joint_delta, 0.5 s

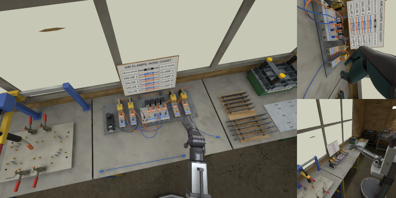R joints 16 98 113 3 -45 -55, 766 -218 202, 28 -55 -78, 91 42 3, 6, tips 15 30 122, 15 65 123, 6 36 86, -9 31 79, -18 32 70. Torso joints 633. Base. Camera 493 103 1165, 47 -7 -88, -19 -98 -2

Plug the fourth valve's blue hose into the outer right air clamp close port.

R552459494294531704500t500501499i500500500m500500500r500500499l500501500 B500500500
